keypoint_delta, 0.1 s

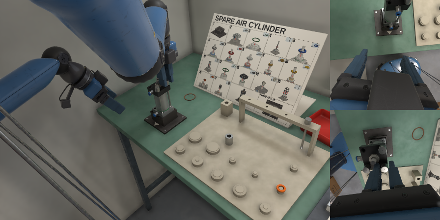R -67 459 743, 0 100 -1, 69 0 72, 21. L -237 476 679, 45 86 22, 45 0 -89, 80. Base. Camera 1431, -10 61 78, 99 15 0

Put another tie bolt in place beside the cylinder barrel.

R499498500495500492505500507 L500500500 B500500500
